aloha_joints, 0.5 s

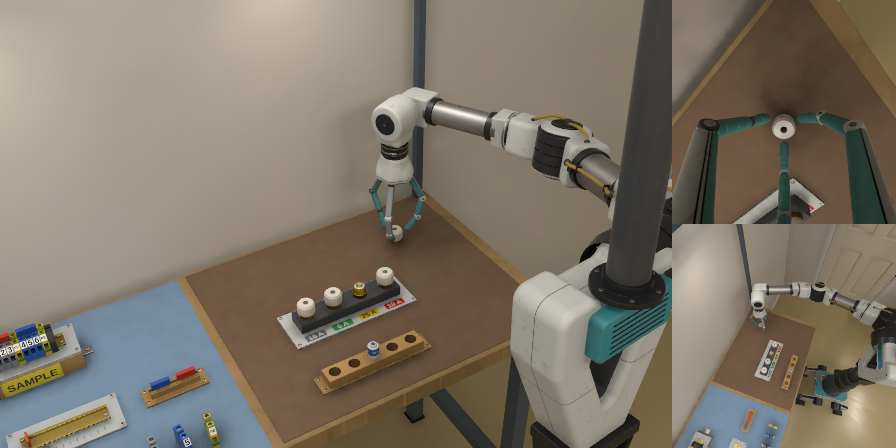R joints 82 26 -77 45 -103 88 8, 721 -202 34, 0 0 -100, -98 -17 0, 49, tips 0 -31 199, 26 15 199, -26 16 199. Torso joints 325. Base. Camera -414 663 1090, 69 -43 -59, -56 -83 -5
[1.429, 0.458, -1.352, 0.794, -1.791, 1.535, 0.145, 0.28, 0.000, -0.031, 0.199, 0.026, 0.015, 0.199, -0.026, 0.016, 0.199, 0.325, 0.000, 0.000, 0.000]

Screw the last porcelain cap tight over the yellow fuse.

[1.418, 0.455, -1.354, 0.789, -1.794, 1.520, 0.144, 0.27, 0.000, -0.028, 0.199, 0.024, 0.014, 0.199, -0.024, 0.014, 0.199, 0.325, 0.000, 0.000, 0.000]
